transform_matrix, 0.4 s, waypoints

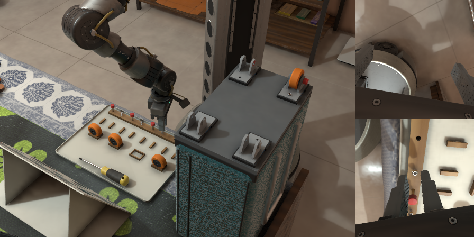R 164 -363 538, -1 0 -100, 87 -50 0, 18. L 131 525 674, 0 -1 -100, 100 4 0, 110. Base. Camera 1200 -598 1560, -70 20 -68, 27 96 0
right matrix: 0.499 0.867 -0.005 0.164 0.867 -0.499 -0.001 -0.363 -0.003 -0.004 -1.000 0.538; gripper: 0.018
left matrix: -0.044 0.999 -0.003 0.131 0.999 0.044 -0.006 0.525 -0.005 -0.003 -1.000 0.674; gripper: 0.110
base: 0.000 0.000 0.000

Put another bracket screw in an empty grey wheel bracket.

right matrix: 0.499 0.866 -0.003 0.163 0.866 -0.499 0.002 -0.365 0.000 -0.004 -1.000 0.514
left matrix: -0.044 0.999 -0.003 0.131 0.999 0.044 -0.005 0.525 -0.005 -0.003 -1.000 0.674
